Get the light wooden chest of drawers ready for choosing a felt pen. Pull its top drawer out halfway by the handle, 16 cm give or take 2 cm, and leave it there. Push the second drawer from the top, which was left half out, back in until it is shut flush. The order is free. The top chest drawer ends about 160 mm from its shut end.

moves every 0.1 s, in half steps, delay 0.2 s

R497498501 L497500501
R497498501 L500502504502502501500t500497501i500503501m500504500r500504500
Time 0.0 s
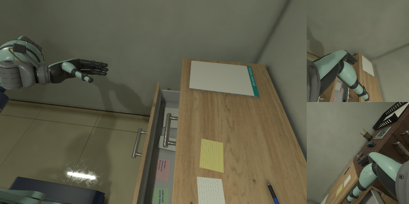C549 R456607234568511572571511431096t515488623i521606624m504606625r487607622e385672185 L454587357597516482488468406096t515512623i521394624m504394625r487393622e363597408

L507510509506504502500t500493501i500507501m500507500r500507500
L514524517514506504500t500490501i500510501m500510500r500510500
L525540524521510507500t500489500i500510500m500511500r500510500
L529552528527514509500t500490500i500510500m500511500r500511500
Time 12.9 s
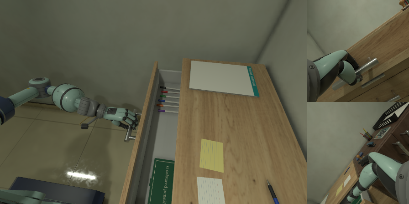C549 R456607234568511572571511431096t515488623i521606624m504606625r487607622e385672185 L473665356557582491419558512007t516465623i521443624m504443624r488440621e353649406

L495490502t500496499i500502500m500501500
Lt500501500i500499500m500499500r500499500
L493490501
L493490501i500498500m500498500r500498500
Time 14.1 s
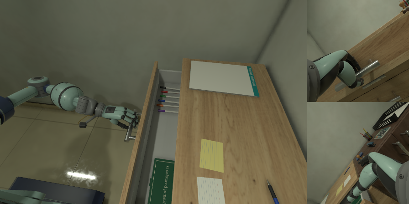C549 R456607234568511572571511431096t515488623i521606624m504606625r487607622e385672185 L471662356557581491420558512034t516479624i521430625m504429625r488428622e352648407

L447462523498482495500i500491500m500492500r500492500
L450462535496480494500i500495500m500495500
L459470535498484495500
L471480527500488496500
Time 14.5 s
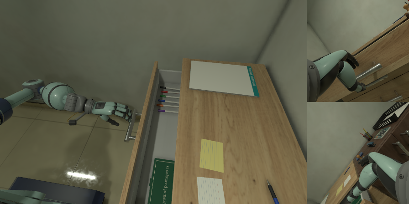C549 R456607234568511572571511431096t515488623i521606624m504606625r487607622e385672185 L462655359560580495420560506062t515492624i521414625m504415625r488414622e344653405

L485488515
hold
hold
hold
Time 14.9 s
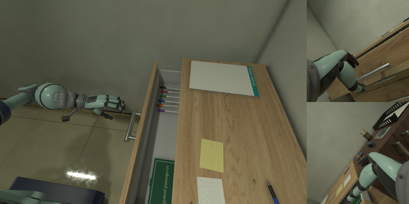C549 R456607234568511572571511431096t515488623i521606624m504606625r487607622e385672185 L456651365563578500422563498065t515493624i521413625m504413625r488413622e337658403

hold
hold
hold
hold
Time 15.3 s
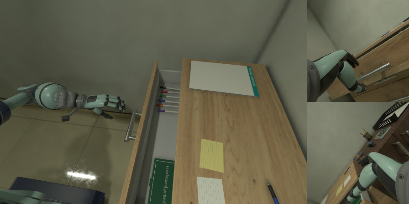C549 R456607234568511572571511431096t515488623i521606624m504606625r487607622e385672185 L456650365563578500422563498065t515493624i521413625m504413625r488413622e338657403

hold
hold
hold
hold
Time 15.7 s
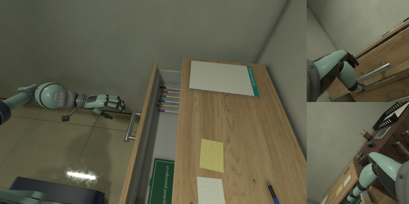C549 R456607234568511572571511431096t515488623i521606624m504606625r487607622e385672185 L456650365563578500422563498065t515493624i521413625m504413625r488413622e338657403

hold
hold
hold
hold
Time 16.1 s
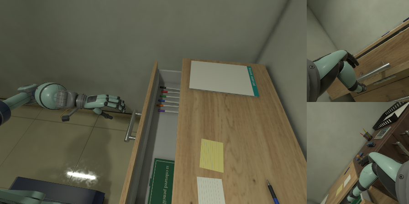C549 R456607234568511572571511431096t515488623i521606624m504606625r487607622e385672185 L456650365563578500422563498065t515493624i521413625m504413625r488413622e338657403

hold
hold
hold
hold
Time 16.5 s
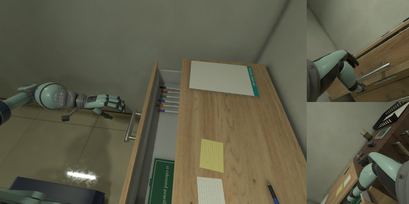C549 R456607234568511572571511431096t515488623i521606624m504606625r487607622e385672185 L456650365563578500422563498065t515493624i521413625m504413625r488413622e338657403

done
